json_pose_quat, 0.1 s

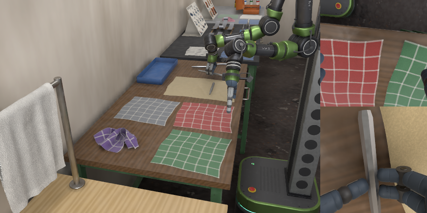R 474 -201 864, 5 1 -100, 26 97 3, 9, tips 0 -14 128, 12 12 130, -12 12 130. L 310 439 983, 0 0 -100, 0 100 0, 126, tips 0 75 145, 12 -74 147, -12 -74 147. Base. Camera 252 1702 1585, 26 -86 -45, -96 -28 -3
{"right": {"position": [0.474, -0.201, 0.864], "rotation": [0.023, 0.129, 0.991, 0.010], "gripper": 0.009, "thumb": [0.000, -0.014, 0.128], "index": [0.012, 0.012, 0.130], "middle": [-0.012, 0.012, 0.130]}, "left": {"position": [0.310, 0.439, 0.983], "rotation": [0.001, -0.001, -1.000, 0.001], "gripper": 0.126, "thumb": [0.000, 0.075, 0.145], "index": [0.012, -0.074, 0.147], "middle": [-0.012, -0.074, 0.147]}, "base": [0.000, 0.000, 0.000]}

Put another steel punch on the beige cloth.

{"right": {"position": [0.471, -0.178, 0.874], "rotation": [0.048, 0.223, 0.973, 0.020], "gripper": 0.000, "thumb": [0.000, -0.007, 0.124], "index": [0.012, 0.008, 0.128], "middle": [-0.012, 0.008, 0.128]}, "left": {"position": [0.310, 0.440, 0.983]}}
